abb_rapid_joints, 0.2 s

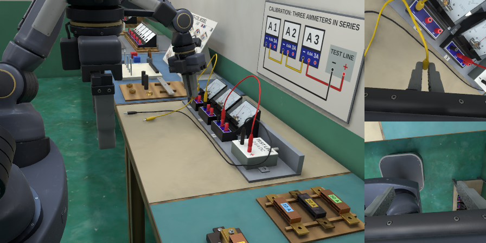R joints 6 -20 10 109 -17 92 3, 259 -282 283, 0 0 -100, 0 -100 0, 110. L joints -11 34 -20 81 -1 55 33, 568 242 122, 18 -13 -98, 61 -76 21, 10. Torso joints 444. Base. Camera 234 -734 479, 27 87 -40, 96 -28 3
T_ROB_R: MoveAbsJ [5.6,-19.7,9.9,109.1,-16.7,91.7,3.5], vmax, fine, tool0;
T_ROB_R: g_MoveTo 110.0;
T_ROB_L: MoveAbsJ [-11.4,33.6,-20.2,81.3,-0.6,55.0,33.2], vmax, fine, tool0;
T_ROB_L: g_MoveTo 9.6;
Set_torso [443.6];
Set_base [0.0,0.0,0.0];

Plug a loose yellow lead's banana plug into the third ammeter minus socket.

T_ROB_L: MoveAbsJ [-21.0,32.0,-24.1,89.6,-11.0,39.7,36.5], vmax, fine, tool0;
T_ROB_L: g_MoveTo 0.0;
Set_base [-0.1,-0.1,0.0];
